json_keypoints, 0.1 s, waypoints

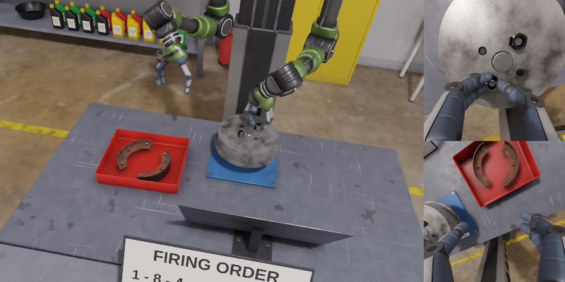R 362 -286 1102, 18 0 -98, -37 -93 -6, 89, tips 0 -54 146, 12 53 147, -12 52 147. L 385 22 1004, 0 1 -100, -37 -93 -1, 7, tips 0 11 144, 12 -12 146, -12 -14 146. Base. Camera 1408 -45 1821, -74 -6 -67, -15 99 7
{"right": {"points": [340.7, -285.2, 1220.0, 382.4, -234.9, 1105.4, 342.2, -336.4, 1098.4], "thumb": [0.0, -54.0, 145.6], "index": [11.5, 52.5, 147.0], "middle": [-11.5, 52.4, 146.8]}, "left": {"points": [385.4, 21.1, 1124.0, 380.0, 9.6, 1003.9, 390.0, 34.5, 1004.1], "thumb": [0.0, 10.9, 144.5], "index": [11.5, -12.0, 145.6], "middle": [-11.5, -14.2, 146.3]}, "base": [0.0, 0.0, 0.000]}

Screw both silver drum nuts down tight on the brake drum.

{"right": {"points": [341.4, -284.6, 1220.9, 382.7, -234.6, 1106.2, 342.8, -335.7, 1099.4], "thumb": [0.0, -54.2, 145.6], "index": [11.5, 52.5, 146.9], "middle": [-11.5, 52.7, 146.8]}, "left": {"points": [385.5, 24.1, 1126.4, 379.6, 15.9, 1006.5, 390.6, 32.6, 1006.4], "thumb": [0.0, -20.3, 123.5], "index": [11.5, 12.6, 132.7], "middle": [-11.5, 13.4, 132.4]}, "base": [-0.1, -0.1, 0.000]}
